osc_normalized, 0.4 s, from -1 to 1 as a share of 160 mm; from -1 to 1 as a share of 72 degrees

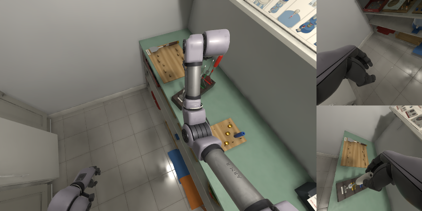R 644 -227 396, -2 1 -100, 97 -23 -2, 19, tips 15 29 124, 22 62 125, 5 62 125, -12 43 56, -28 40 51. L 195 337 73, -21 0 -98, -98 4 21, 26, tips 15 -26 124, 22 -68 126, 5 -68 126, -11 -40 66, -27 -38 59. Base. Camera 222 -7 851, 44 -5 -90, -11 -99 0

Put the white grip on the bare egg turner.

[-0.001, 0.000, -0.030, 0.000, 0.000, 0.000, 0.93, 0.000, 0.000, 0.000, 0.000, 0.000, 0.000, 0.000, 0.000, 0.000, 0.000, 0.000, 0.000, 0.000, 0.000, 0.000, 0.000, 0.000, 0.000, 0.000, 0.000, 0.000, 0.44, 0.000, 0.000, 0.000, 0.000, 0.000, 0.000, 0.000, 0.000, 0.000, 0.000, 0.000, 0.000, 0.000, 0.000, 0.000, 0.000, 0.000, 0.000]
